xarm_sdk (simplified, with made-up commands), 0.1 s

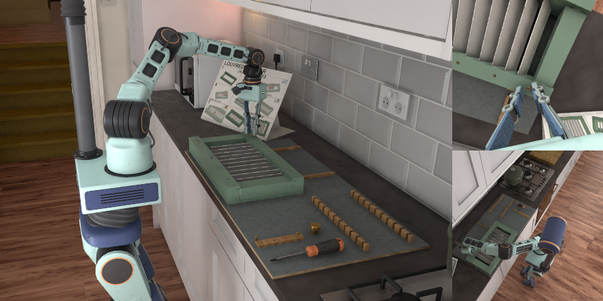R 546 339 97, 1 -1 -100, -58 82 -1, 22. Base. Camera -135 -1335 712, 30 88 -36, 95 -32 1
arm.set_servo_cartesian([546.0, 338.6, 96.7, -179.3, 0.0, -144.7])
arm.set_gripper_position(136)
base.move(0.0, 0.0, 0.0)

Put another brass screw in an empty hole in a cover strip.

arm.set_servo_cartesian([541.1, 311.9, 112.9, -179.3, 0.0, -138.8])
arm.set_gripper_position(155)
base.move(-0.1, -0.2, 0.0)
